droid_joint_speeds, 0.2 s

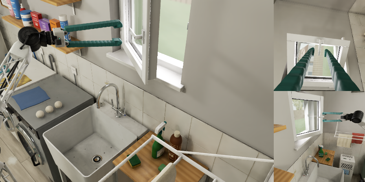R joints -21 -9 68 -60 57 138, 752 -47 842, 90 -42 -7, -6 4 -100, 65. Torso joints 99. Camera -10 -897 1300, 59 55 -59, 68 -73 0

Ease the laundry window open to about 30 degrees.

[-0.31, -0.11, 0.05, -0.22, 0.25, 0.10, 0.66, 0.000]
